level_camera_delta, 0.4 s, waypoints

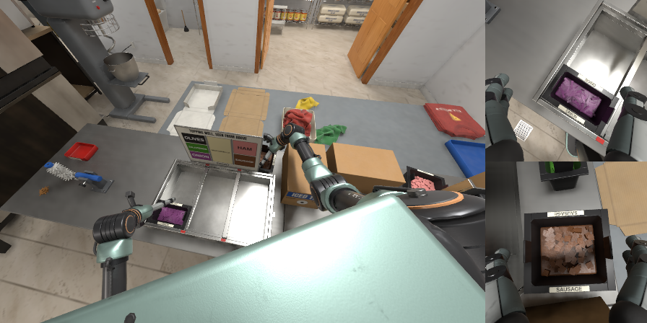R 110 724 539, -50 86 15, 28 0 96, 126, tips 0 -92 135, 12 91 136, -12 91 135. L -374 651 213, -17 84 51, 95 -1 32, 126, tips 0 89 136, 12 -88 137, -12 -88 138. Base. Camera 1689, 0 83 55, 100 0 0

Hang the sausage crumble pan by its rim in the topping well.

R501523500500500500500t500500500i500501500m500499501 L500500500t500500500i500500500m500500499 B500500500
